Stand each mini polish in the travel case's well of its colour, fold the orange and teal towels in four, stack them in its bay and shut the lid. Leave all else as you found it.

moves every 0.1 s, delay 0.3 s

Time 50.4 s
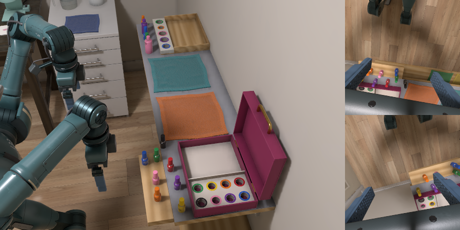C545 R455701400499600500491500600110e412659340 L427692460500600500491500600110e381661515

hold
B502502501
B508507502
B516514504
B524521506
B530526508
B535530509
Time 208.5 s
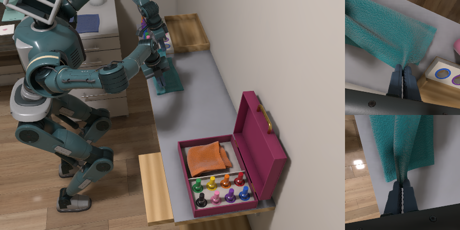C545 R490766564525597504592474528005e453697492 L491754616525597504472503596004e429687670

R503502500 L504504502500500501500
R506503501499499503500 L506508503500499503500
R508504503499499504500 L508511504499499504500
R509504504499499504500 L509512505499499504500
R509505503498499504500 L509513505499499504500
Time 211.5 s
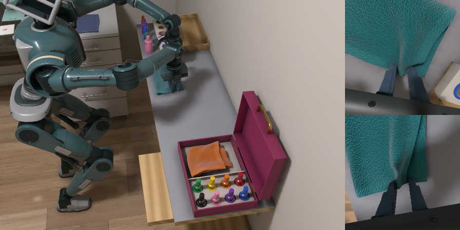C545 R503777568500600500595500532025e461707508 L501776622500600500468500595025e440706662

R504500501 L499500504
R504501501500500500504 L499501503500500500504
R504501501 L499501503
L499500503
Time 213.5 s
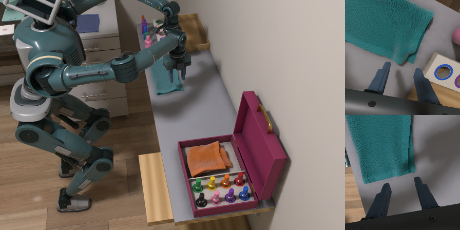C545 R506763569500600500595500532044e460701510 L500762625500600500467500595044e437699665

R497500506500508500500 L498490503
R496500507500511500500 L497487504
R495500509500515500500 L497484506
R494500510500517500504 L497481507
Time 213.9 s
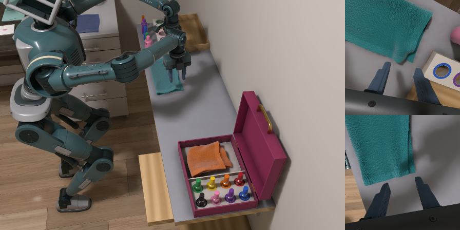C545 R506763570500600500596500529047e460701511 L500761625500600500467500595044e436699665

R494499511500517500500 L496480507
R494499511500517500503 L496480507
R494500511500518500500 L496480507
R494500511500518500500 L496480507
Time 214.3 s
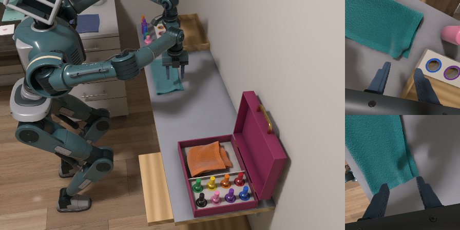C545 R504763574500600500600500504051e460700513 L499753628500600500468500595044e434696667

R494500511500517500500 L494481507
R494500511500517500505 L493482508
R494500511500518500500 L491484509
R495500511500518500503 L489485510500501499500e487488511
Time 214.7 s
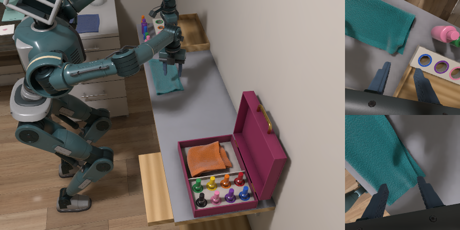C545 R501763579500600500597500477054e460698516 L497744631500600500467500595044e432692669

R494500511500518500500 L487487510501500498500e484489514
R494500511501518500503e498494509 L486488510501500497500e485491515
R494501511501517500500 L486488510
R494501511500517500503 L485488510500500498500
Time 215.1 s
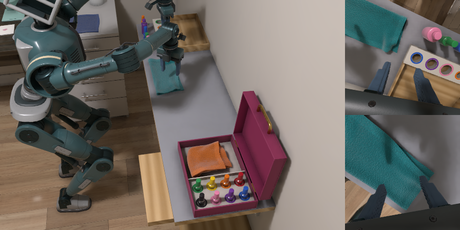C545 R499763584500600499588500452062e460697520 L492737635502600500468500595044e428688673

R494502511500518501500 L485489510500500498500
R494501512500518500503 L485489511500500498500
R494501511500517500500 L485489510501500498500
R494501511500517500503 L485488510501500498500
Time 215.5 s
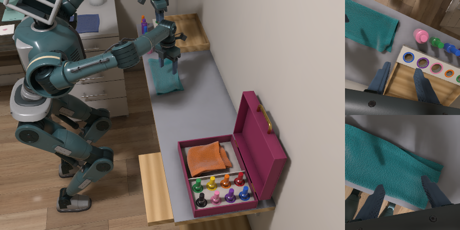C545 R496764589500600500572500430068e460695524 L486732640506600501468501595044e421684679

R495502510500518500500 L486489510500500498500
R496502509500518500504 L486489511500500498500
R496503508500518500500 L485489511501500498500
R496505507500517500500 L485489510501500498500
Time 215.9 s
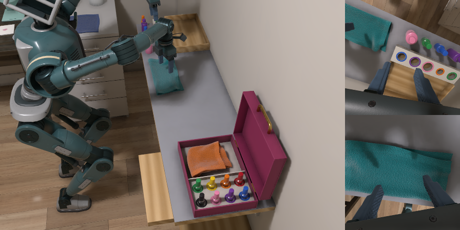C545 R493764593499600500554500416074e459694528 L480727644509600502468501595044e414683685

R496513507500514500500 L487490509
R496520508500510500500 L490492508500500499500
R498520505500507500500 L493494505
R499516501500504500500 L495496503500500499500
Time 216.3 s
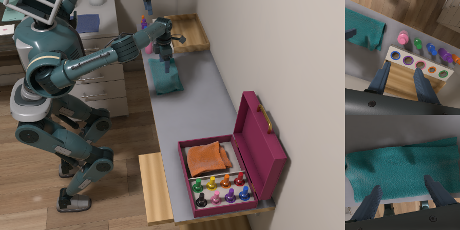C545 R491766597500600500526500403078e459694531 L473722649512599503468502595044e407682691

R500512500500502500500 L497498502
R500510500
R500509500
R500507500
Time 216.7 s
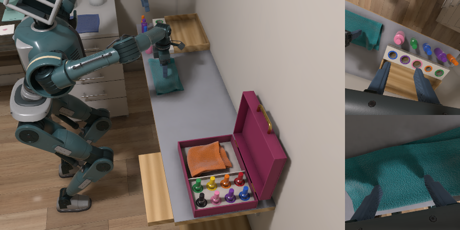C545 R490774599499600499517500401078e460697534 L470720651514599502468502595044e403682693

R500505500
R500504500
hold
hold
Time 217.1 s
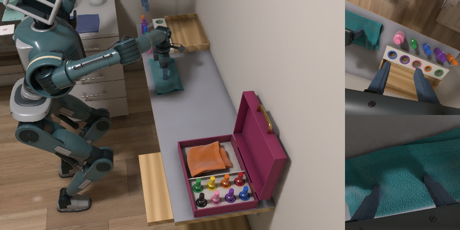C545 R491777599500600499517500401078e460699534 L470720651514599502468502595044e403682693

R500503500500500500490
R500503500500500500490
R500503500500500500497
hold
R500503499500500500494
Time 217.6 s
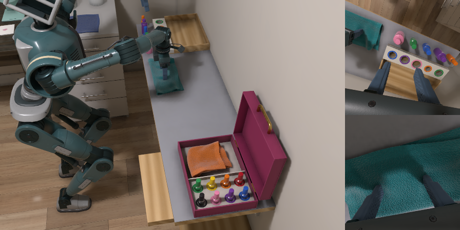C545 R491777599500600500517500401070e460699534 L470720651514599502468502595044e403682693

hold
hold
hold
R500503500500500501492
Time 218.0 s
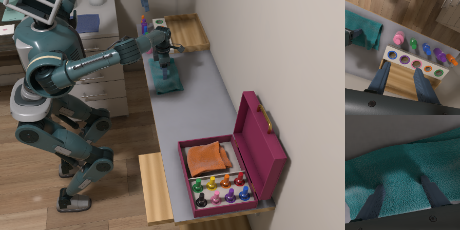C545 R491777599500600500516500401065e460699534 L470720651514599502468502595044e403682693

hold
hold
R500503500500499500494
hold
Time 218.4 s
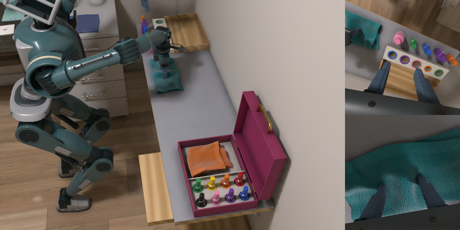C545 R491777599500600500516500401058e460699534 L470720651514599502468502595044e403682693

hold
R500503500500500500492
hold
hold
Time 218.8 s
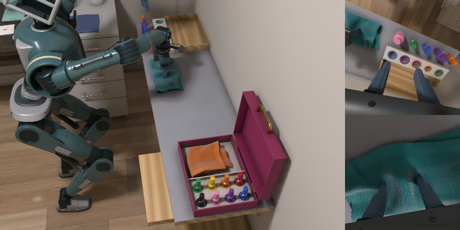C545 R491777599500600500517500401053e460699534 L470720651514599502468502595044e403682693

R499503500500500500494
hold
hold
R499503500500500501492
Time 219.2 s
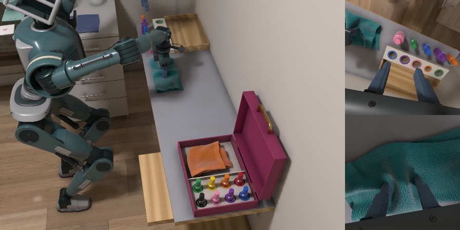C545 R491777599500600500517500401042e460699534 L470720651514599502468502595044e403682693

hold
hold
R500503500500500500494
hold
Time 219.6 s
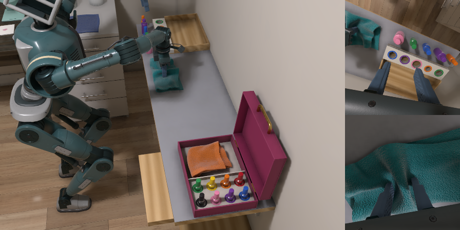C545 R491777599500600500516500401034e460699534 L470720651514599502468502595044e403682693

hold
R500503499500499501493
hold
hold
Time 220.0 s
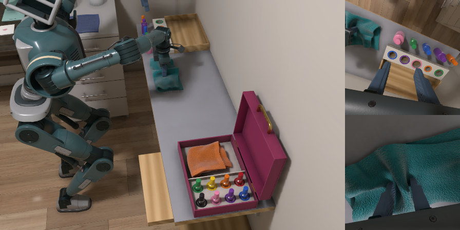C545 R491777599500600500516500401029e460699534 L470720651514599502468502595044e403682693

R500503499499500500493
hold
R499503500500500500500
R499503500500500500493
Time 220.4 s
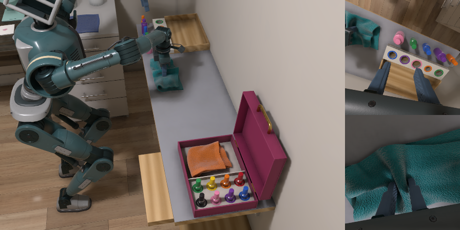C545 R491777599499600500517500401023e461699534 L470720651514599502468502595044e403682693

hold
hold
R500503499500500501493
R500503499500500501493
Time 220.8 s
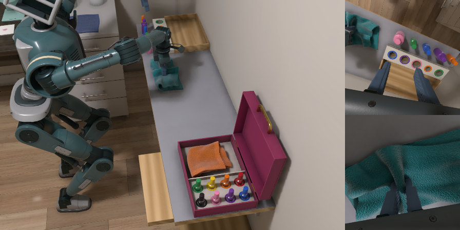C545 R491777599500600500517500401013e460699534 L470720651514599502468502595044e403682693

R500504499499500500495
R500504499499500500495
R500504499500500500495
hold
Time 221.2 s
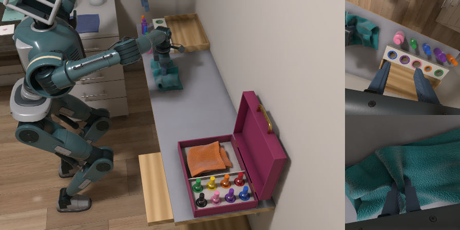C545 R491777599499600500517501401010e460699534 L470720651514599502468502595044e403682693

hold
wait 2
R500501499
R500498499
R500493499
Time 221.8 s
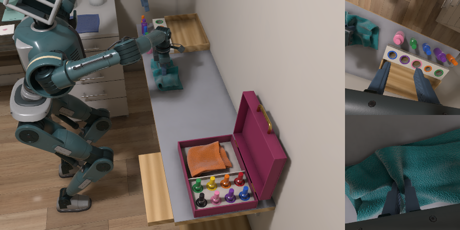C545 R491777599500600501517501401010e460699534 L470720651514599502468502595044e403682693

R499488499e497491501
R499483499
R500481500
R500482500
